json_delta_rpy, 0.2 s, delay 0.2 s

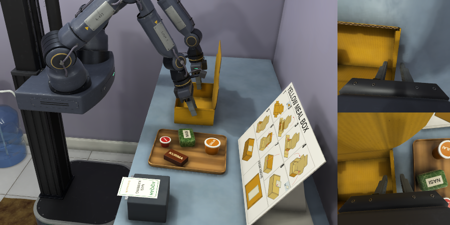R 551 -110 869, 37 0 -93, 1 -100 0, 35. L 563 120 867, 17 0 -98, -1 100 -1, 35. Base. Camera 578 -1299 1593, -9 84 -53, 99 12 2

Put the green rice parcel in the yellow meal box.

{"right": {"position": {"x": -2.2, "y": -7.8, "z": 12.1}, "rotation": {"roll": 2.4, "pitch": 0.5, "yaw": -12.2}, "grip": 0.69}, "left": {"position": {"x": -3.3, "y": 9.4, "z": 29.3}, "rotation": {"roll": -5.4, "pitch": -2.1, "yaw": -1.4}}}
